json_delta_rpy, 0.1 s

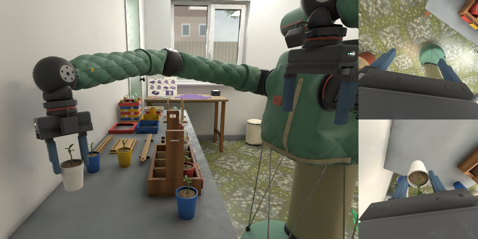R 953 192 127, -8 15 -99, -89 -46 0, 53. L 472 399 270, 0 0 -100, 0 -100 0, 110. Base. Camera 850 718 351, -29 -93 -23, -95 30 1

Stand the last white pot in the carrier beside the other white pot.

{"right": {"position": {"x": -17.7, "y": -14.7, "z": 4.7}, "rotation": {"roll": 0.0, "pitch": -0.1, "yaw": 3.8}, "grip": 0.46}, "left": {"position": {"x": 0.0, "y": -0.4, "z": 0.2}}}
